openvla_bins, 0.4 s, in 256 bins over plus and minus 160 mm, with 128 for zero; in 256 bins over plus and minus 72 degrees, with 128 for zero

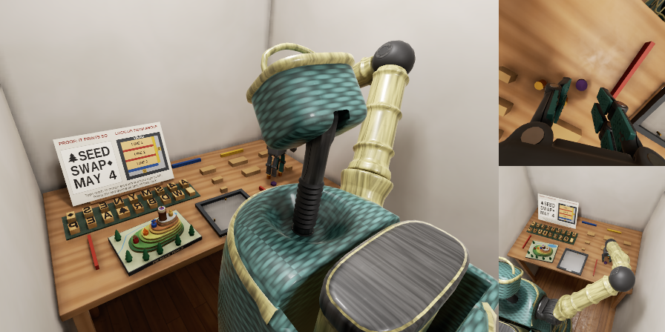R 119 16 1327, -6 88 48, -63 34 -70, 48. Base. Camera 740, 5 -87 -49

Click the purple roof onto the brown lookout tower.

128 132 130 128 128 128 110 128 128 128
